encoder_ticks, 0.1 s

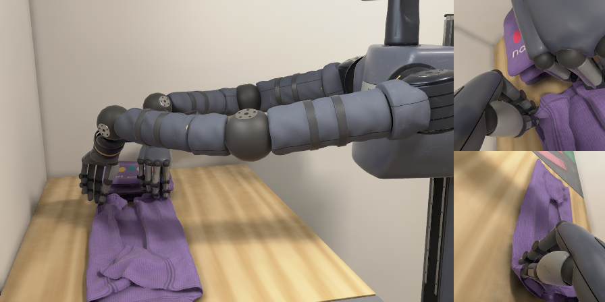R joints 75 29 -75 74 106 -67 -56, 586 -58 841, 3 6 -100, -4 100 5, 0, tips 13 41 126, 22 53 126, 1 51 127, -13 47 122, -28 49 110. L joints 80 2 -73 38 88 -56 -48, 723 -30 843, 20 5 -98, -31 95 -1, 0, tips 14 -41 125, 21 -53 126, 4 -50 127, -13 -47 122, -28 -49 110. Torso joints 588. Base. Camera 467 1143 1226, -3 -97 -23, -100 3 -2
2904,2379,1192,2891,3260,1286,1416,0,13,41,126,22,53,126,1,51,127,-13,47,122,-28,49,110,2953,2074,1217,2475,3054,1412,1504,0,14,-41,125,21,-53,126,4,-50,127,-13,-47,122,-28,-49,110,588,0,0,2048

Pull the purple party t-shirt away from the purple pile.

2920,2380,1190,2907,3247,1281,1438,0,19,81,106,19,31,116,5,38,120,-13,47,122,-28,49,110,2953,2090,1231,2495,3061,1414,1504,0,17,-59,119,20,-41,122,5,-42,123,-13,-47,122,-28,-50,110,588,0,0,2048
